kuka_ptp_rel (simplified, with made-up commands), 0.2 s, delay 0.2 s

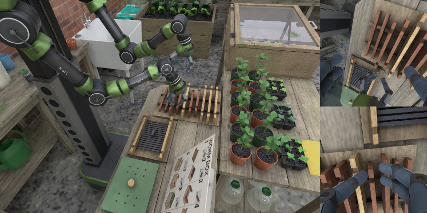R joints -32 18 87 -19 -74 -148, 558 36 122, -6 1 -100, -100 -1 6, 19, tips 0 -19 145, 12 17 146, -12 17 146. L joints -1 20 110 1 -107 -162, 537 177 253, -28 -19 -94, 92 21 -32, 100, tips 0 59 146, 12 -58 147, -12 -58 147. Torso joints 755. Base. Camera 698 -713 864, -21 67 -71, 97 26 -4

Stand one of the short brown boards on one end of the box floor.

R: PTP_REL {A1 0.43, A2 -0.32, A3 0.47, A4 0.39, A5 0.07, A6 -0.37}
R: GRIP(18.6)
L: PTP_REL {A1 -0.60, A2 0.09, A3 -0.01, A4 -0.44, A5 -0.09, A6 0.34}
L: GRIP(100.1)
SET_base({forward 1.9, left 42.7, turn_left 0.01})
